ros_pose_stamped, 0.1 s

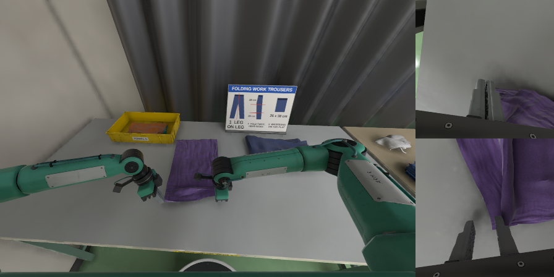R 431 -50 19, 4 0 -100, 100 5 4, 29. L 396 192 59, -21 -31 -93, 93 22 -28, 2. Base. Head 0 42. Camera 139 1 630, 74 0 -67, 0 -100 0
right_pose: {position: {x: 0.4314, y: -0.0504, z: 0.0192}, orientation: {x: 0.690, y: 0.724, z: 0.014, w: 0.016}}
right_gripper: {position: 0.0291}
left_pose: {position: {x: 0.3957, y: 0.1920, z: 0.0590}, orientation: {x: 0.597, y: 0.779, z: -0.191, w: 0.012}}
left_gripper: {position: 0.0016}
base: {forward: 0.0000, left: 0.0000, turn_left: 0.000}
head: {pan: -0.001, tilt: 0.733}

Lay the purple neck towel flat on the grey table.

right_pose: {position: {x: 0.4368, y: -0.0509, z: 0.0182}, orientation: {x: 0.690, y: 0.724, z: 0.014, w: 0.016}}
left_pose: {position: {x: 0.3957, y: 0.1919, z: 0.0590}, orientation: {x: 0.597, y: 0.779, z: -0.191, w: 0.011}}
left_gripper: {position: 0.0046}
base: {forward: 0.0000, left: 0.0001, turn_left: 0.000}
